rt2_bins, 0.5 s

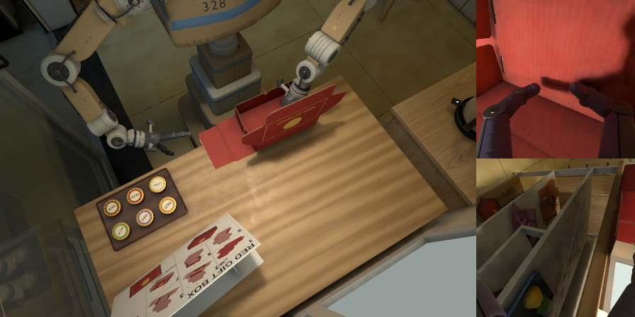R 301 -335 735, 38 80 -46, 20 41 89, 126, tips 0 -102 126, 0 101 129. L 439 -1 828, 13 -40 -91, -13 90 -41, 38, tips 0 26 145, 0 -28 146. Base. Camera 801 -361 1808, -31 16 -94, 48 88 -1

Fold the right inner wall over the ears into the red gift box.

0 128 128 127 128 128 127 0 128 130 130 128 126 130 129 128 128 127 128 128 170 128 129 129 128 128 128 128 128 128
